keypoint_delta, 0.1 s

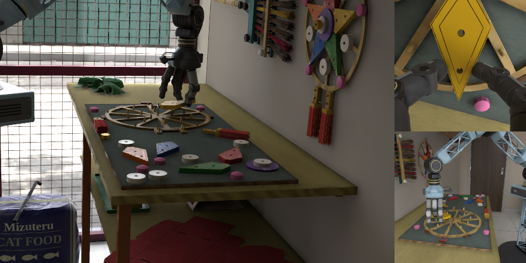R -21 446 2201, 0 100 1, -55 -1 84, 28, tips 0 -28 176, 30 94 176, 0 24 177, -30 95 176. Base. Camera 517, 1 25 97, 100 -5 0

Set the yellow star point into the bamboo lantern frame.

R500500500492500513509500488t500509497i500500500m500487496r500500500 B500500500
